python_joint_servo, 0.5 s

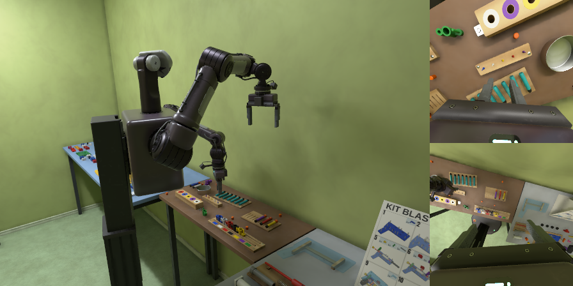R joints 148 -6 -131 70 -73 69 119, 503 1 487, 0 0 -100, 57 -82 0, 110. L joints 93 66 -121 103 -63 -4 115, 418 343 71, -1 -1 -100, 20 98 -1, 35. Torso joints 729. Base. Camera -94 -1100 741, 32 91 -26, 94 -34 -5
right.servo_j([2.584, -0.102, -2.290, 1.223, -1.267, 1.206, 2.083])
right.gripper.move(0.110)
left.servo_j([1.631, 1.144, -2.104, 1.806, -1.100, -0.077, 2.004])
left.gripper.move(0.035)
torso.move(0.729)
base.move(0.000, 0.000, 0.000)

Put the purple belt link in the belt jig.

right.servo_j([2.585, -0.103, -2.293, 1.222, -1.267, 1.209, 2.080])
left.servo_j([1.657, 1.276, -2.135, 1.499, -1.090, 0.055, 1.879])
